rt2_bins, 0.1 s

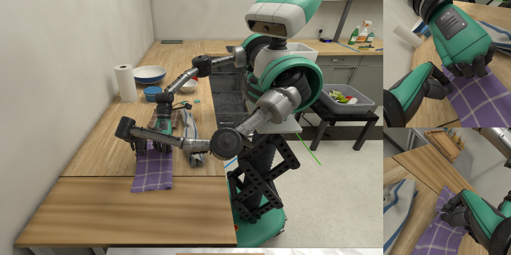R 460 195 979, 6 -1 -100, -5 100 -1, 1, tips 15 36 125, 23 51 126, 4 52 126, -13 48 122, -28 49 109. L 558 206 981, 0 -1 -100, -5 100 -1, 0, tips 14 -37 125, 18 -53 126, 4 -51 125, -12 -47 122, -28 -49 109. Base. Camera 337 856 1557, 2 -82 -57, -100 -2 -1

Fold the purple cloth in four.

0 128 128 131 128 128 128 255 128 128 128 128 128 128 128 128 128 128 128 128 128 128 128 128 128 131 129 127 127 255 128 128 128 128 128 128 128 128 128 128 128 128 128 128 128 128 128 128
